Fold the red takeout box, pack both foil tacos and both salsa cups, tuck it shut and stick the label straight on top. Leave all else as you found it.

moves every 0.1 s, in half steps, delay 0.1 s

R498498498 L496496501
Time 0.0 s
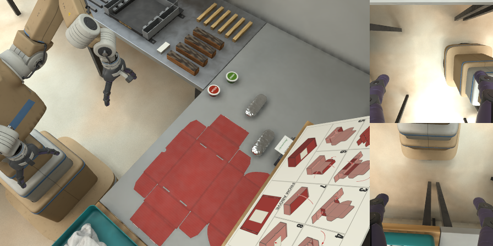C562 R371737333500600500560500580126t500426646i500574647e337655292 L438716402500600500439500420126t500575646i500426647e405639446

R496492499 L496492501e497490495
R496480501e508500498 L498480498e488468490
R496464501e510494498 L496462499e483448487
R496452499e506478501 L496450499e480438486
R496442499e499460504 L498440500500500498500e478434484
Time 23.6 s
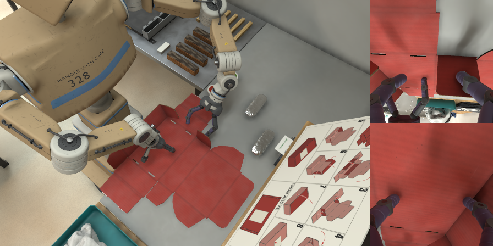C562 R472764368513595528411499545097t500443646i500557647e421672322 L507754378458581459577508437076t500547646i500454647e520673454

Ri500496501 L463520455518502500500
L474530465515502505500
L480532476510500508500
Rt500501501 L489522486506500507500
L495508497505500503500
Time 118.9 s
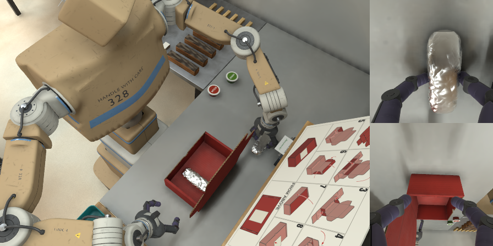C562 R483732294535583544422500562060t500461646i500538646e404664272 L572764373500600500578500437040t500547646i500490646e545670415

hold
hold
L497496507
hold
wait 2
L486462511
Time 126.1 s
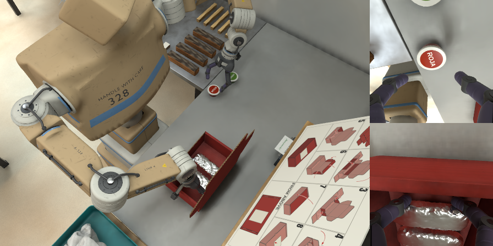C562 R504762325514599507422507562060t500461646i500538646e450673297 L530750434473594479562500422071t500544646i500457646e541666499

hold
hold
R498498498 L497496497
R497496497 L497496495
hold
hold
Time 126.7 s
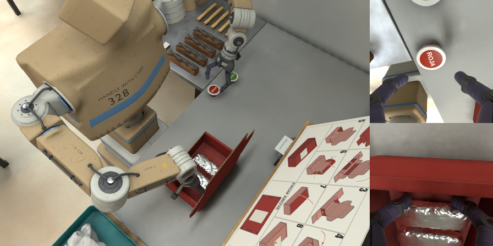C562 R504762325514599507422507562060t500461646i500538646e450672297 L530749434473594479562500422071t500544646i500457646e541665499

hold
R488460492 L498528502
R480420486502500498500 L498558502t500495500i500505500
R478398482505500495500 L498562502
R474392477511500493500 L500548502500500498500t500495500i500505500
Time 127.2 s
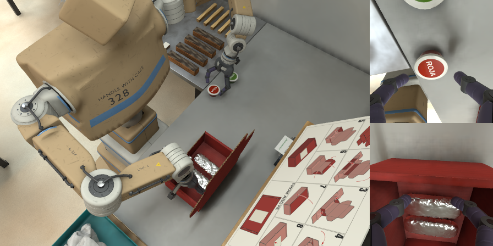C562 R501748322517598508422508562060t500461646i500538646e445665291 L530759434472594479562501422064t500540646i500460646e543668496

R461412451522498489500e411460434 L500526502t500495500i500505500
R444440424531498485500 Lt500495500i500505500
R433462408537498482500 Lt500495500i500505500
R432474405537498482500 Lt500495500i500505500
R441484419531498485500 Lt500495500i500504500
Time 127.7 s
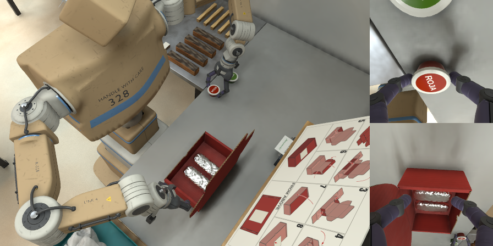C562 R488733304530589533422503563060t500461646i500538646e413662274 L530763434473594479562500421051t500533646i500466646e543670496

R455488436526498486500 Lt500498500i500502500
R473492463 Lt500495499i500509499
R490496490504500499500 Lt500491498i500516497
Lt500490497i500517496
Lt500488497i500517496
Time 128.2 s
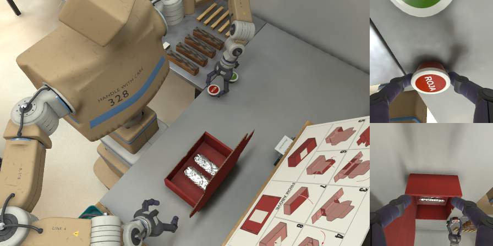C562 R482732295535583544422500562060t500461646i500538646e403665272 L530763434473594479562500422046t500531646i500469646e543670496

hold
Li500517496
hold
R498498502
hold
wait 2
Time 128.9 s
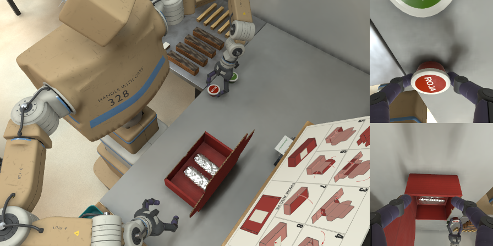C562 R482732295535583543422500562060t500461646i500538646e403665272 L530763434473594479562500421045t500530645i500469646e543670496

L496458501
L497420497
L501402485
L505404468
L510432436500496502500
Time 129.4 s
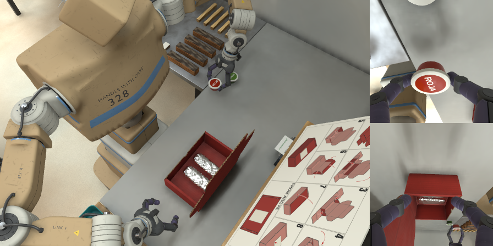C562 R482732296535583543422500562060t500461646i500538646e403665272 L531745431474594478562499422045t500530645i500469646e542665497

L516464406500494502500e552466411
L521480393500494502500e552468392
L521488393500494500500e542476392
L515490390500494498500
L508488390500494498500
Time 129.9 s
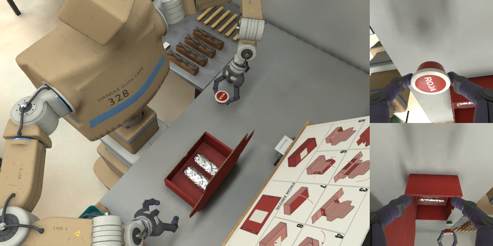C562 R482732295535583543422500562060t500461646i500538646e403664272 L536740403474594478566501425045t500530645i500469646e554658471

L496490392498494498500
L482492393498492498500
L468492394498492498500
L457494397498494498500
R498498502 L449494401500494498500
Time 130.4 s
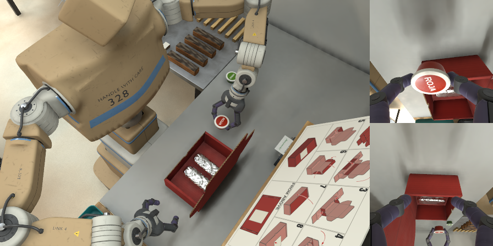C562 R482732295535583543422500562060t500461646i500538646e403664272 L530738373476594476571500429045t500530645i500469646e555657443

L446494403500492500500e473496395
L446494405498494500500
L446496403498494498500
L446496403498494498500
L446494403498494498500
